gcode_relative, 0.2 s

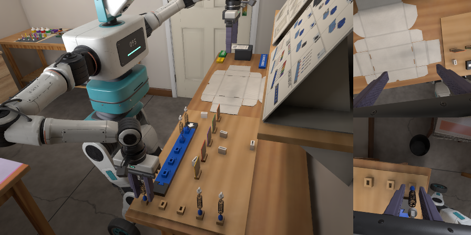R 351 -405 48, 0 0 -100, -100 -2 0, 37. L 466 362 284, 0 0 -100, 0 -100 0, 128. Base. Camera 692 -838 700, -35 75 -56, 93 37 -8

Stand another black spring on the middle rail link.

T1 G91 G1 X0.3 Y0.1 Z-7.0
